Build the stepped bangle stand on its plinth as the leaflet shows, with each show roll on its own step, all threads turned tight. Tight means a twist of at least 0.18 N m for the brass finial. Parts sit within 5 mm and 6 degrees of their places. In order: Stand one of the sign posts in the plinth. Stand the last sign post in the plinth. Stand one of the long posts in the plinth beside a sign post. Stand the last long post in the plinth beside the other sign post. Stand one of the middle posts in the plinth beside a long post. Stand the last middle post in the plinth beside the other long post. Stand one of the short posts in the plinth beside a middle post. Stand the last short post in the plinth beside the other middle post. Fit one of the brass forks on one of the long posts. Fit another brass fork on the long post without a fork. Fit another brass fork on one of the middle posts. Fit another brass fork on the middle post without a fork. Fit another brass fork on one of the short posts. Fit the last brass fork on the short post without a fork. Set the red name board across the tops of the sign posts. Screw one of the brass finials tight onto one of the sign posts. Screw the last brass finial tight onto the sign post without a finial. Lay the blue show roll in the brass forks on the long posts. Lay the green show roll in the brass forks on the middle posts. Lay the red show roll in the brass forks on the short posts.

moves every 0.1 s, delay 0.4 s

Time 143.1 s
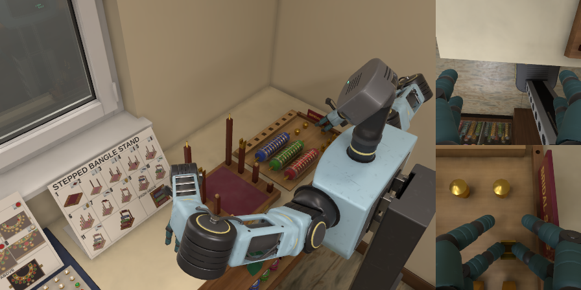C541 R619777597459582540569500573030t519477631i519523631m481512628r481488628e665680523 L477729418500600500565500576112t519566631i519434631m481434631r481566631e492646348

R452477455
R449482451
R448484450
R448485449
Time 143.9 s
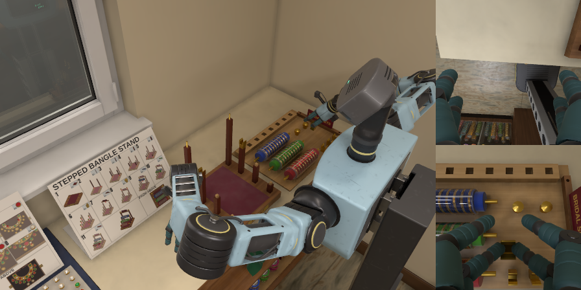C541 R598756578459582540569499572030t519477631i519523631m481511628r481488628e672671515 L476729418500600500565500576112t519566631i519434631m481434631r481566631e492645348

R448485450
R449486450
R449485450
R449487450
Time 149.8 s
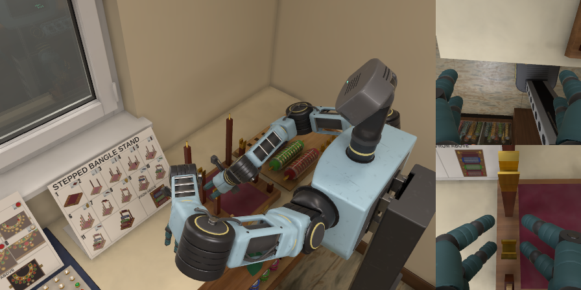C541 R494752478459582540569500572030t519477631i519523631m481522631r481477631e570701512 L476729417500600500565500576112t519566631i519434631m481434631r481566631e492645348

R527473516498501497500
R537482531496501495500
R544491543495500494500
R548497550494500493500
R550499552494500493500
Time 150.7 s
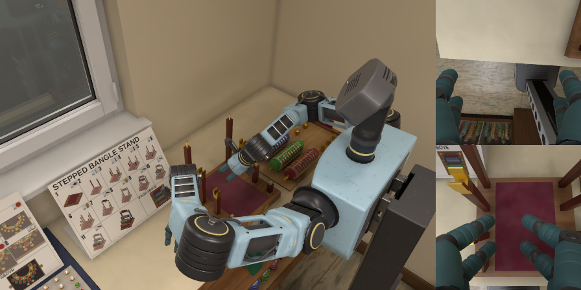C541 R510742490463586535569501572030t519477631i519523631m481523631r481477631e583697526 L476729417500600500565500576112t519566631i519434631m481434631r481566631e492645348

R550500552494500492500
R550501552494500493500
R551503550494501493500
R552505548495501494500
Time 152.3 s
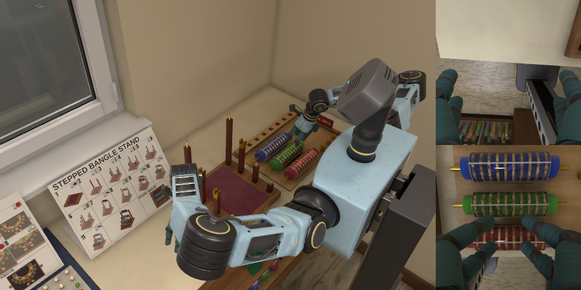C541 R581755549481596518570500572030t519477631i519523631m481523631r481477631e663678524 L476729418500600500565500576112t519566631i519434631m481434631r481566631e492645348

R541525527
R532524524
R523520518
R516515513
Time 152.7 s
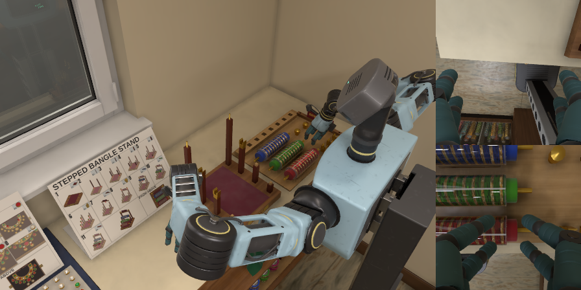C541 R601763559481597518570500572030t519477631i519523631m481523631r481477631e670673517 L477729418500600500565500576112t519566631i519434631m481434631r481566631e492646348

R509508507
hold
hold
R501500499
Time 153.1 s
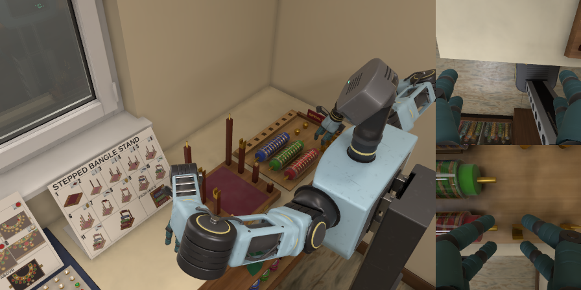C541 R613771568481597518570500572030t519477631i519523631m481523631r481477631e670673517 L477729418500600500565500576112t519566631i519434631m481434631r481566631e492646348

hold
hold
R499506500
R497512501
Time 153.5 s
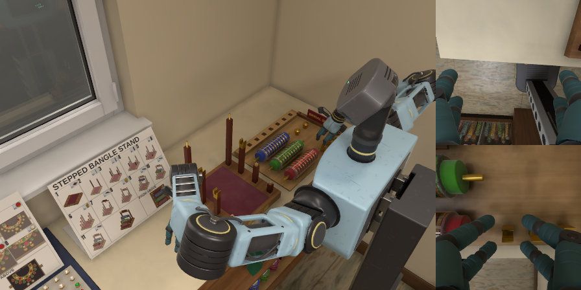C541 R615773570481596518570500572030t519477631i519523631m481523631r481477631e670674518 L477729418500600500565500576112t519566631i519434631m481434631r481566631e492645348

R496517501
R497518502
R497516501500500500500
R498513501
R499508500
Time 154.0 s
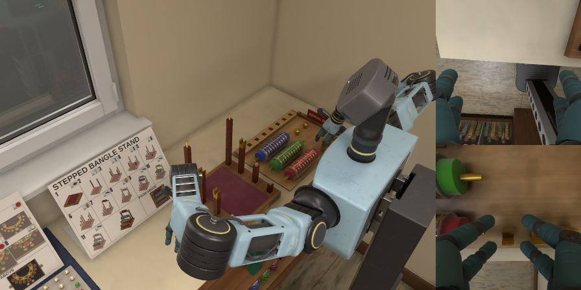C541 R614776570481597518570500572030t519477631i519523631m481523631r481477631e669675519 L477729418500600500565500576112t519566631i519434631m481434631r481566631e492645348

hold
hold
hold
hold
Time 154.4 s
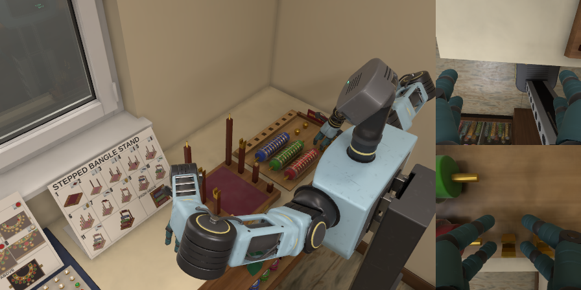C541 R613781571481597518570500572030t519477631i519523631m481523631r481477631e666677522 L477729418500600500565500576112t519566631i519434631m481434631r481566631e492645348

hold
R500499498
R499499498
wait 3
Rm500493500r500507501
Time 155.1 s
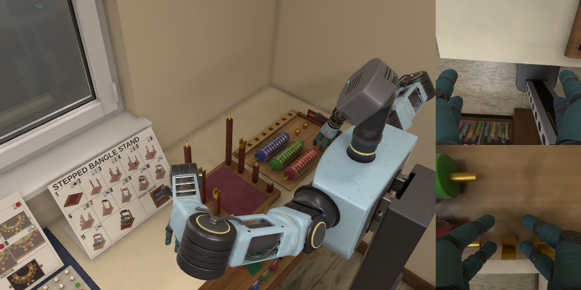C541 R613782571481597518570500572030t519477631i519523631m481523631r481477631e666678522 L477729418500600500565500576112t519566631i519434631m481434631r481566631e492645348

Rm500488496r500512496
Rm500488496r500512496
Rm500488496r500512496
Rm500488495r500512495
Rm500488495
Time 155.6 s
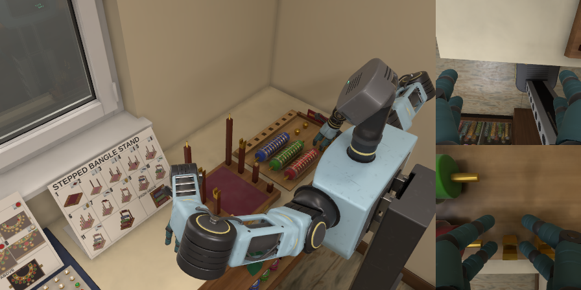C541 R613782571481597518570500572030t519477631i519523631m481520631r481480631e666678522 L477729418500600500565500576112t519566631i519434631m481434631r481566631e492645348

Rr500511495
hold
hold
R500492499
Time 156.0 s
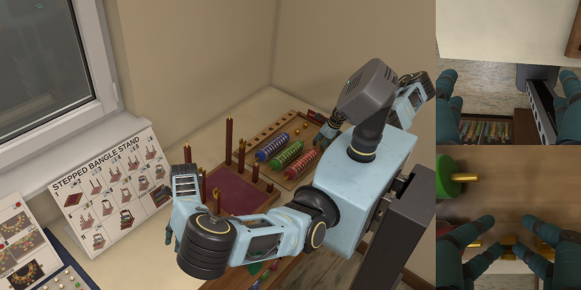C541 R613782571481597518570500572030t519477631i519523631m481512629r481488629e666678522 L477729418500600500565500576112t519566631i519434631m481434631r481566631e492645348

R500484499
R500474499
R498466498
R491459493
R482455489
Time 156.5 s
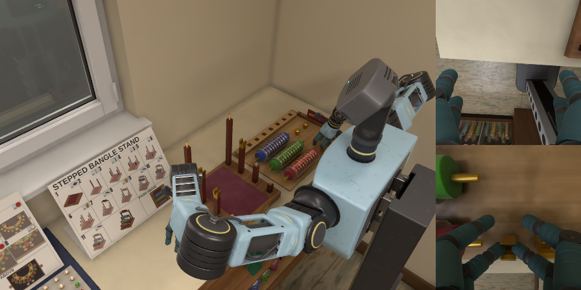C541 R613781571481597518570500572030t519477631i519523631m481512629r481488628e666678522 L477729418500600500565500576112t519566631i519434631m481434631r481566631e492645348

R468460481
R456467474
R446474468
R442478466
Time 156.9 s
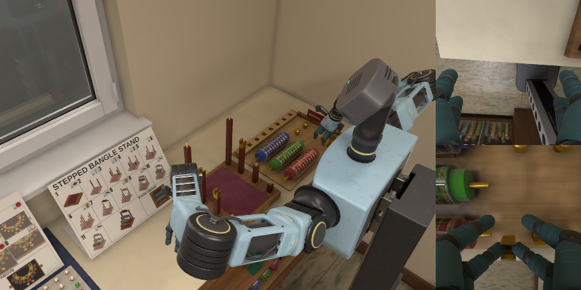C541 R611770570481597518570500572030t519477631i519523631m481512629r481488628e669674519 L477729418500600500565500576112t519566631i519434631m481434631r481566631e492645348

R441481464
R441482464
R441482464
R440482464
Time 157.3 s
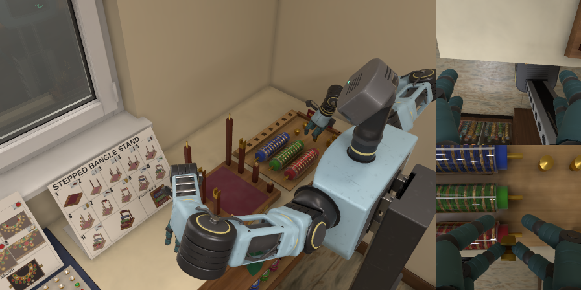C541 R596759562482597518570500572030t519477631i519523631m481512629r481488628e669673519 L477729418500600500565500576112t519566631i519434631m481434631r481566631e492645348

R440482464e453520526
R441482464e447518524
R441482463500500500500
R443485461
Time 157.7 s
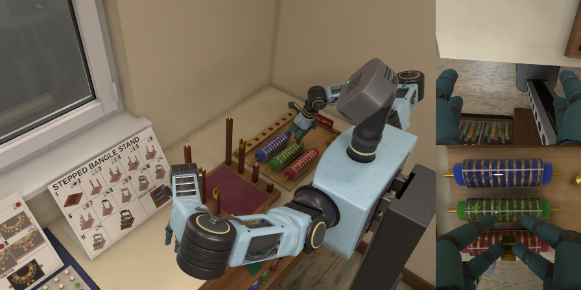C541 R576753550482597518570500572030t519477631i519523631m481512629r481488628e661679526 L477729418500600500565500576112t519566631i519434631m481434631r481566631e492645348

R446490459
R452495458
R459500460
R467504465
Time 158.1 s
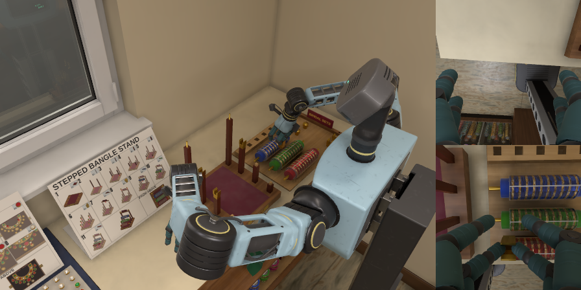C541 R556747539482597518570500571030t519477631i519523631m481512629r481488628e644686535 L476729418500600500565500576112t519566631i519434631m481434631r481566631e492645348

R476506472
R484506480
R491504488
hold
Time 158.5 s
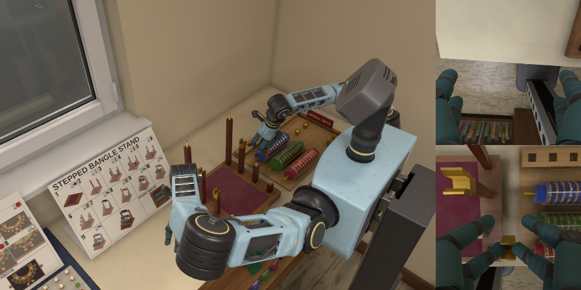C541 R539746525482597518570499571030t519477631i519523631m481512629r481488628e624691538 L476729418500600500565500576112t519566631i519434631m481434631r481566631e492645348

hold
hold
hold
hold
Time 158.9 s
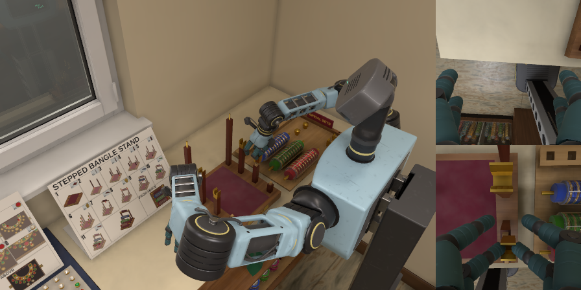C541 R533748519482597518570499571030t519477631i519523631m481512629r481488628e614694537 L476729417500600500565500576112t519566631i519434631m481434631r481566631e492646348

hold
R502499500
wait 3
R499502499
R497503499
R497505499
R499504499
R501505499
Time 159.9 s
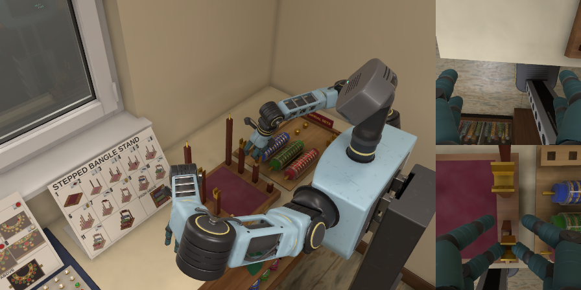C541 R533748519482597518570500572030t519477631i519523631m481512629r481488628e614694537 L476729417500600500565500576112t519566631i519434631m481434631r481566631e492646348

R501507500
R501509500
R501510500
hold
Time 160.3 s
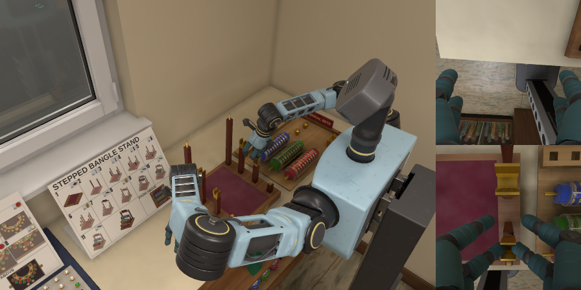C541 R532749519482597518570500572030t519477631i519523631m481512629r481488628e613695537 L476729417500600500565500576112t519566631i519434631m481434631r481566631e492646348

R502504499
hold
hold
R501500500
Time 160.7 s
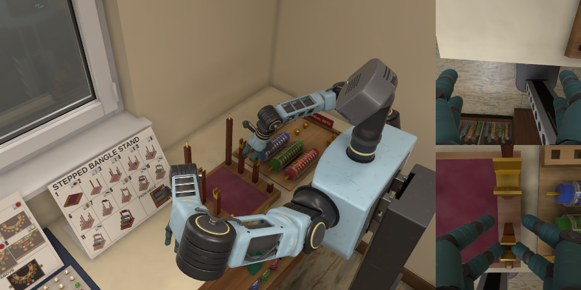C541 R532752519482597518570500571030t519477631i519523631m481512629r481488628e613696537 L476729417500600500565500576112t519566631i519434631m481434631r481566631e492646348

hold
Rm500505499r500495499
hold
Rm500505499
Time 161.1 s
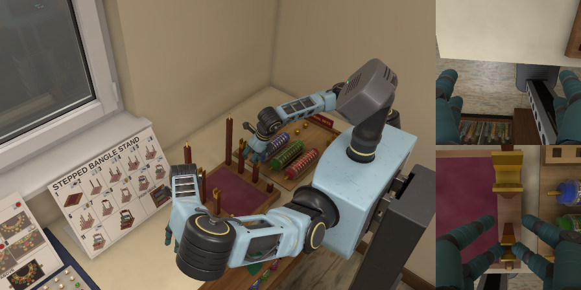C541 R532753519482597518570500572030t519477631i519523631m481512628r481489628e613696537 L476729417500600500565500576112t519566631i519434631m481434631r481566631e492646348

Rm500505498r500495498
Rm500509501r500491501
R501500500m500506503r500493503
Rm500502502r500498502
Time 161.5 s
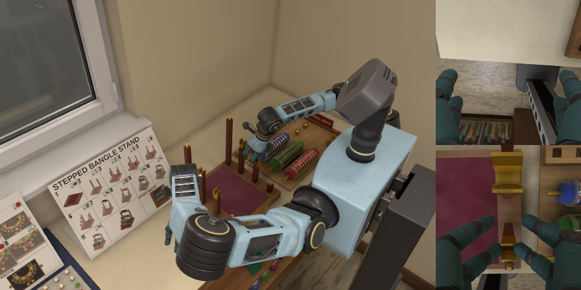C541 R532753519482597518570500571030t519477631i519523631m481515628r481485627e613696537 L476729418500600500565500576112t519566631i519434631m481434631r481566631e492646348

Rm500500502r500500502
Rm500500502r500500502
hold
hold
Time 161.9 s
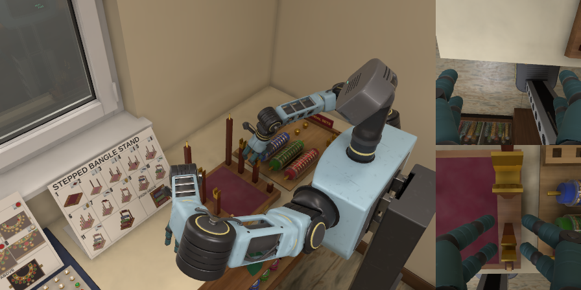C541 R532753519482597518570500571030t519477631i519523631m481522629r481478628e613696537 L476729417500600500565500576112t519566631i519434631m481434631r481566631e492646348

hold
R504488497
R508477497
R518471505499500499500
R529474516497500497500
R540484530496500496500
R548494540496500495500
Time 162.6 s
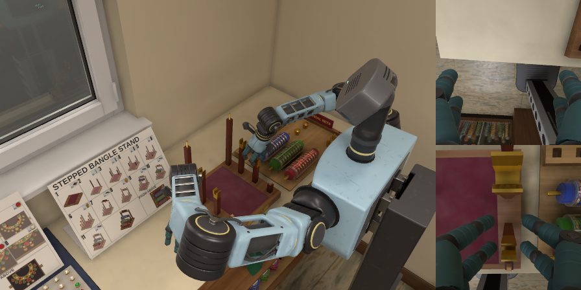C541 R532753519482597518570500572030t519477631i519523631m481523631r481478631e613696537 L476729417500600500565500576112t519566631i519434631m481434631r481566631e492646348

R553503545496500496500
R556509545497500497500
R557513541
R558516538
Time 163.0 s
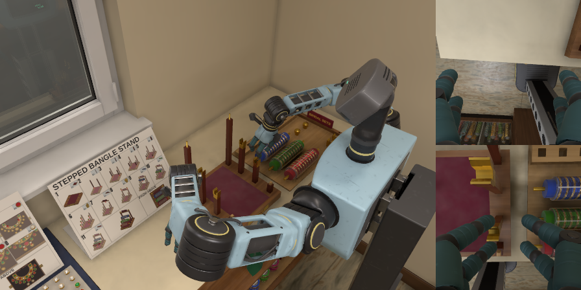C541 R540744522484597516570500572030t519477631i519523631m481523631r481478631e622692538 L476729417500600500565500576112t519566631i519434631m481434631r481566631e492646348

R559518536
R559519537
R559519537
R559519536
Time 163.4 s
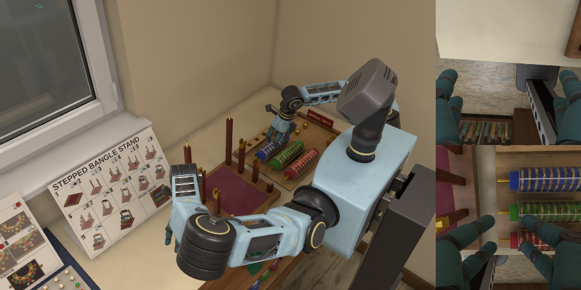C541 R558746537487598512570501572030t519477631i519523631m481523631r481478631e642687535 L476729418500600500565500576112t519566631i519434631m481434631r481566631e492646348

R559518536
R559518536
R559518536e519490484
R559519536
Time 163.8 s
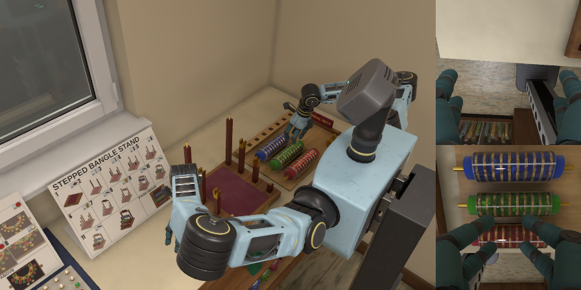C541 R578753549487598512570501572030t519477631i519523631m481523631r481478631e658681528 L476729418500600500565500576112t519566631i519434631m481434631r481566631e492646348

R555522536
R550524534
R542525530
R533523526501500499500
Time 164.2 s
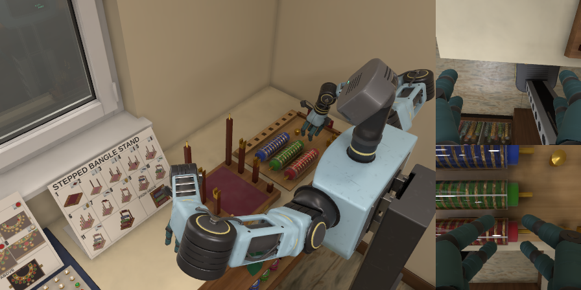C541 R598760562487599511570501572030t519477631i519523631m481523631r481478631e666675521 L477729418500600500565500576112t519566631i519434631m481434631r481566631e492646348

R524520520
R516515514
R509509508
hold
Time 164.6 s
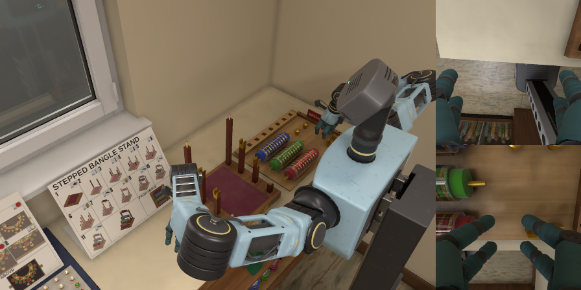C541 R615767573487599511570501572030t519477631i519523631m481523631r481478631e668675520 L477729418500600500565500576112t519566631i519434631m481434631r481566631e492646348

hold
hold
hold
hold
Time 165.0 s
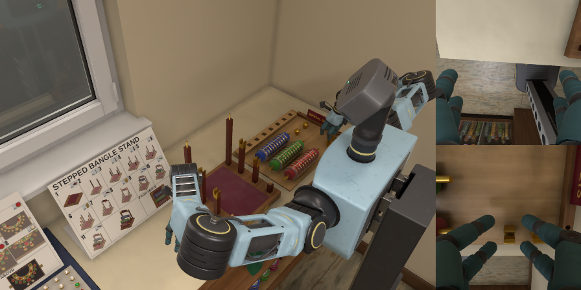C541 R622773579488599512570500572030t519477631i519523631m481523631r481478631e666677522 L477729418500600500565500576112t519566631i519434631m481434631r481566631e492646348

hold
R500499498
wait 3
R499509499
R498518499
R498523499
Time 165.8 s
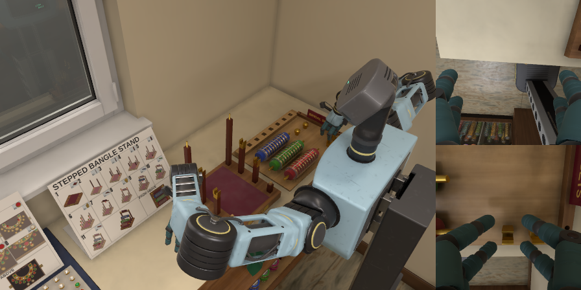C541 R622774579488599512570500572030t519477631i519523631m481523631r481478631e666677522 L477729418500600500565500576112t519566631i519434631m481434631r481566631e492646348

R498521499
R499514499
hold
hold
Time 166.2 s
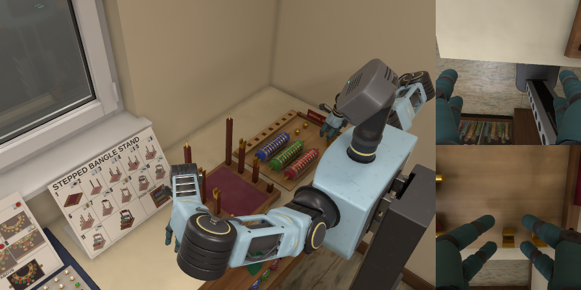C541 R621777579488599512570500572030t519477631i519523631m481523631r481478631e665678523 L477729418500600500565500576112t519566631i519434631m481434631r481566631e492646348

hold
hold
Rm500493500r500506501
Rm500488496r500512496
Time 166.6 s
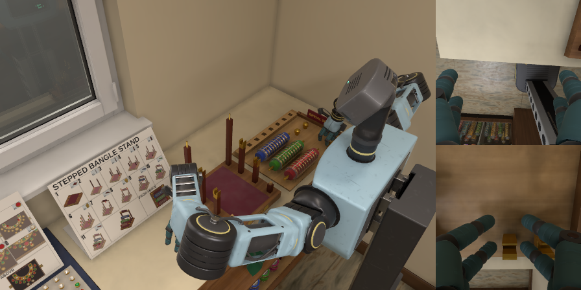C541 R621782579488599512570500572030t519477631i519523631m481523631r481478631e663680524 L477729418500600500565500576112t519566631i519434631m481434631r481566631e492646348

Rm500488496r500512496
Rm500488496r500512496
Rm500488495r500512495
hold
Rm500489495r500511495
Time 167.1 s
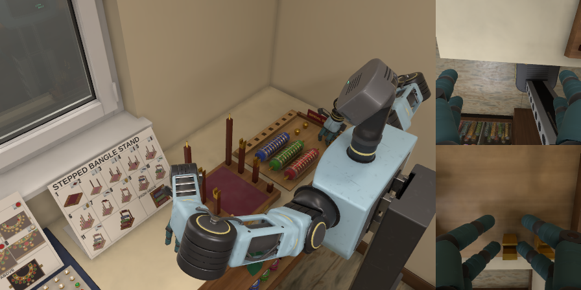C541 R621782579488599512570500572030t519477631i519523631m481515630r481485630e663680524 L477729418500600500565500576112t519566631i519434631m481434631r481566631e492646348

hold
hold
R501492499
R501484499
R500474499
